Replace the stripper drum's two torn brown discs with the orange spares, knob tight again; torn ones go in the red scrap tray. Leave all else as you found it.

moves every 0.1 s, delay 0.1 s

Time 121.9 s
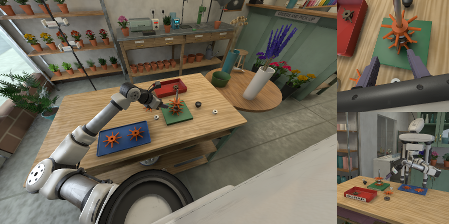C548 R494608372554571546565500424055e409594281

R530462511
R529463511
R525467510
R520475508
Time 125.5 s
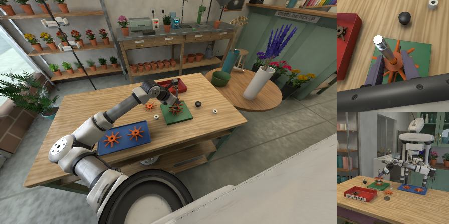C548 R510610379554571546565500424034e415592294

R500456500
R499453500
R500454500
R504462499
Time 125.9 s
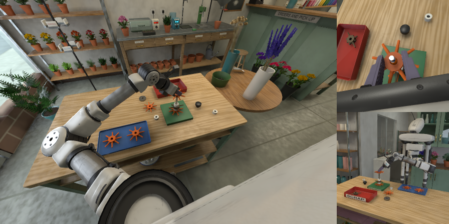C548 R510592379554571546565500424034e415581297

R509473498
R521490495
R533505492
R543515489
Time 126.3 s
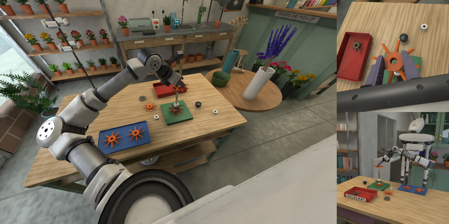C548 R516583377554571546565500424034e418575302

R548520488
R548523487
R546527488e523506526
R541532489
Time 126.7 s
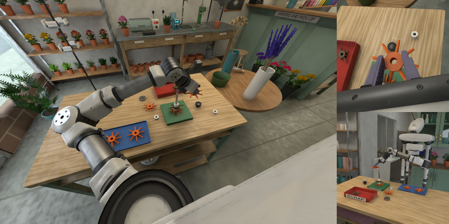C548 R536592373554571546565500424034e426574313

R536537491
R529541492
R523544494
R517546495
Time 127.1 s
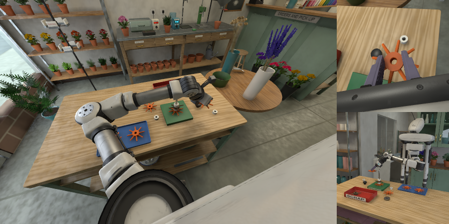C548 R550608369554571546565500424034e434582320

R512547496
R507545498
R503542499
R500531500
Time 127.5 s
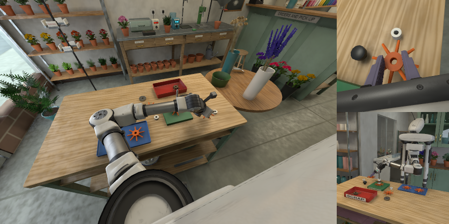C548 R555628368554571546565500424034e436594320

R499520500
R499509500
hold
hold
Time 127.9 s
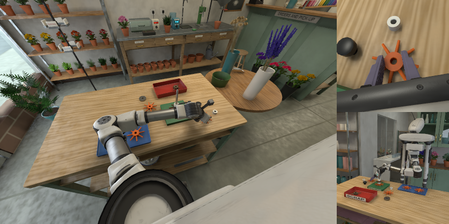C548 R555635368554570546565500424034e436598319

R500502500500500500521
hold
hold
hold
hold
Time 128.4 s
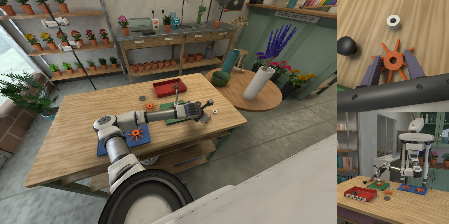C548 R555635368554570546565500424055e436598319

hold
R500497500
R500488500
R500477500e500481505
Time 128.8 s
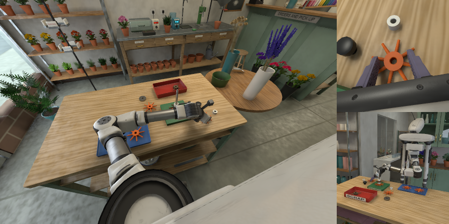C548 R555635368554571546565500424055e436597319

R498464501e498474505
R495455502
R489452502
R484452504500500500493
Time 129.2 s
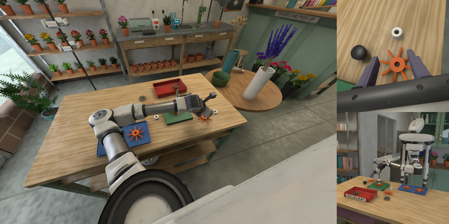C548 R554618369554570546565500424055e434585320

R478455506
R472459508
R465465509
R461470511
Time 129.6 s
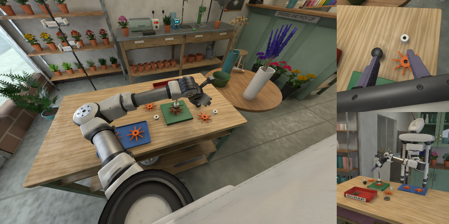C548 R543600371554570546565500424048e427576314

R457476512
R455481512
R454485512
R455487512
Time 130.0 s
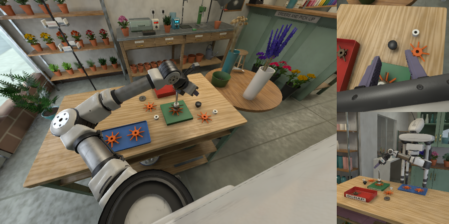C548 R525590375554570546565500424048e418576303

R463490510499500501500
R473493507
R486497504
hold
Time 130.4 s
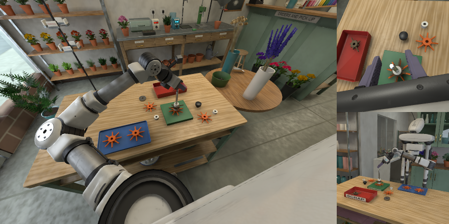C548 R511586379554571546565500424048e415577298

hold
hold
hold
R500512500
R500525499
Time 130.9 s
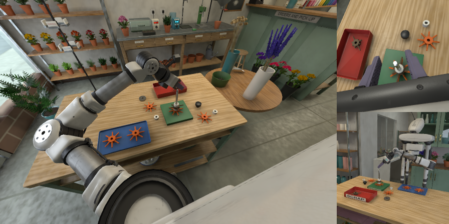C548 R510586379554571546565500424048e415577298

R500539499
R500548500
R500552500
R500549500
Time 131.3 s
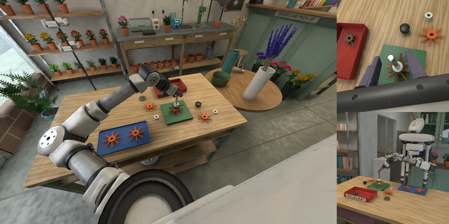C548 R510604379554571546565500424048e414588294

R500538500
R500525499
R500513499
hold
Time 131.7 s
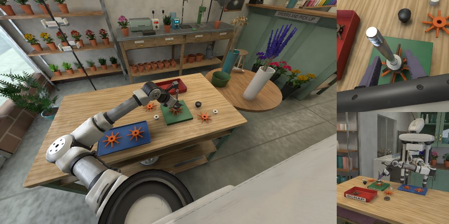C548 R510618379554571546565500424048e414594292

R500500500500500500500
R500499500500500500460
R499500500500500500460
R500500500500500500460
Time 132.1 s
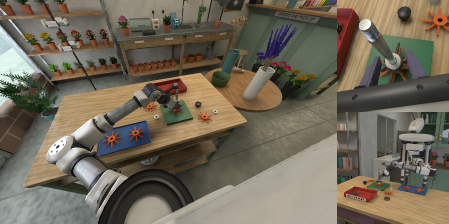C548 R510618379554571546565500424046e414594292

R500500500500500500460
R500500500500500500469
R500500500
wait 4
R500488500
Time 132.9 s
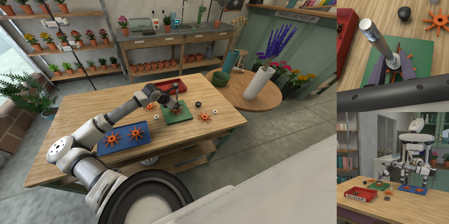C548 R510619379554571546565500424027e414594292

R500475500
R500464500e500484506
R500459500
R500456500
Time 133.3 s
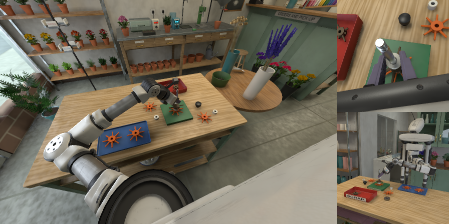C548 R510605379554571546565500424027e414588295

R500455500
R500456501
R500461501
R496475504
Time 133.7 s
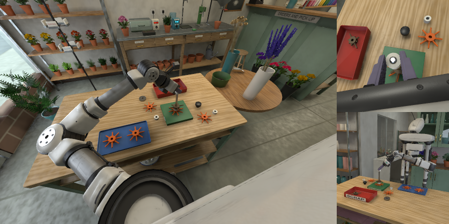C548 R510587379554571546565500424027e415577298

R490491509
R483509516
R476523521
R471530525
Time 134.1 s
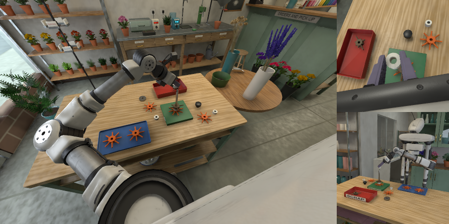C548 R505587384554571545565500424027e415580297

R469533527
R469534528
R469534528
R469533528
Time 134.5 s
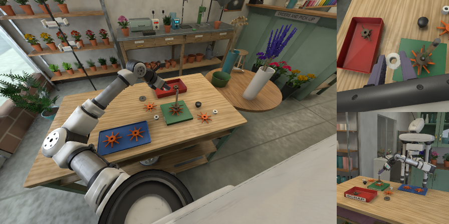C548 R490603396554571545564500424027e415589296

R469533528
R469534528500500500500
R469534527
R470533526
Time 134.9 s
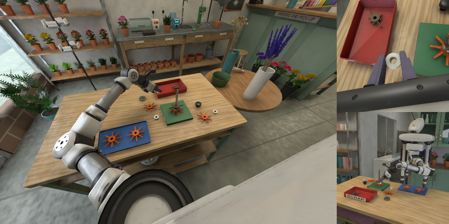C548 R479616406554571545564500423027e418596298

R473532524
R482533516
R490533508
R497526503
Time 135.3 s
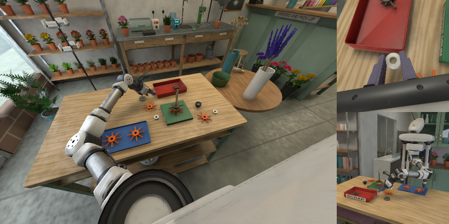C548 R469630414554571545564500423027e421602300

R499517501
R500508500
hold
hold
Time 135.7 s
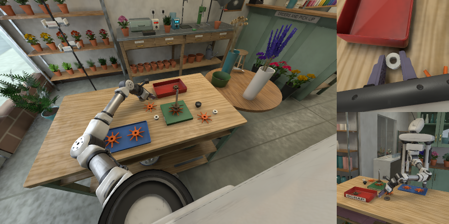C548 R468636415554571546565500424027e422604300

hold
R500501500500500500521
hold
hold
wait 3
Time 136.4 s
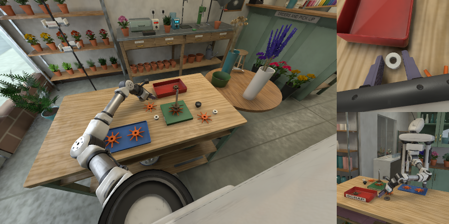C548 R468636415554571546565500424048e422604300

hold
hold
R500493500
R500482500
R501469499
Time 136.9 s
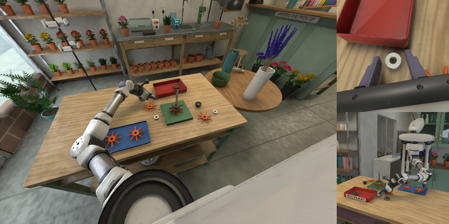C548 R468634415554571546565500424048e421602300

R502457498
R504450496
R508449494
R512451490e496479501
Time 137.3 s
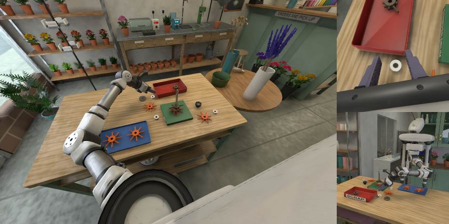C548 R470616414554571546565500424048e419592301

R516453486
R521457481500500500507
R526462477
R530469473
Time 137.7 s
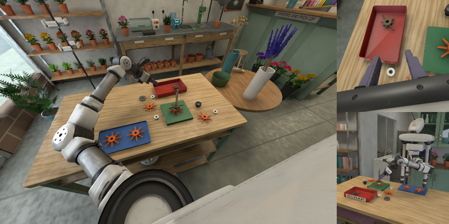C548 R477597407554571546565500424048e417584300

R534475471
R536482469
R538488467
R539493466
